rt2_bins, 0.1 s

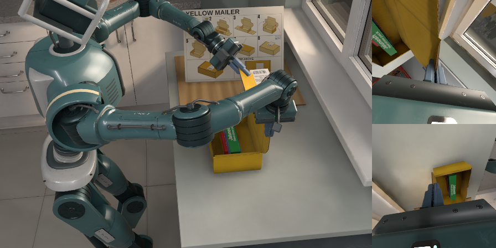R 570 -202 205, -1 22 -98, -99 11 3, 2. L 570 42 256, 51 -72 -47, 62 -7 79, 3. Base. Camera 180 -1105 1056, 12 76 -64, 98 -19 -5

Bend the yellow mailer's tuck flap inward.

0 128 128 128 128 128 128 248 126 127 126 125 110 126 247 128 128 128
